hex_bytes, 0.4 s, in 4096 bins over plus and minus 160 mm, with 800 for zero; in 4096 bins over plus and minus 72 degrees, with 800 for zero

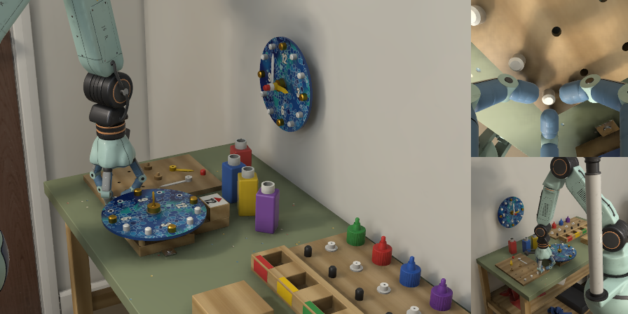R -248 761 1483, 0 100 0, 78 0 -62, 23, tips 0 -20 133, 16 10 133, -17 10 133. Base. Camera 779, 0 41 91, 100 -1 0

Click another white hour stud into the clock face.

800800800800800800EB780084F7FF7D57DC7FF8357DA801800800800
